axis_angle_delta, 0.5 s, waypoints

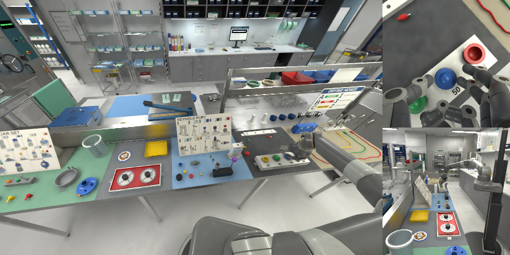R 685 -399 82, 36 -15 -92, -38 -93 0, 48, tips 0 -39 176, 30 42 178, 0 32 179, -30 -25 119. Base. Camera 21 174 839, 71 15 -68, 21 -98 0

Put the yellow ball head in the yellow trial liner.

rotation: 0.21 0.61 0.77 0.2; gripper: 4.0; thumb: 0.0 0.6 0.0; index: 0.0 0.1 0.0; middle: 0.0 -0.1 -0.1; ring: 0.0 0.0 0.0
base: 0.0 0.0 0.1
